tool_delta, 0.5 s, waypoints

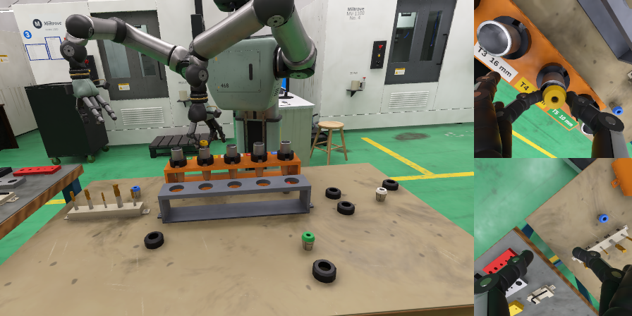R -540 182 911, 0 100 -1, 87 -1 -50, 54, tips 0 -37 144, 23 102 129, 0 35 146, -23 101 131. L -135 276 874, 0 100 0, -71 0 -70, 27, tips 0 25 145, 23 -77 146, 0 -20 145, -23 -78 145. Base. Camera 450, -2 36 93, 100 5 0

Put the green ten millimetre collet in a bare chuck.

R500501500500500500501t500500500i500500500m500501500r500502498 L574506483500500500515t500506499i500482490m500491501r500485492 B500500500
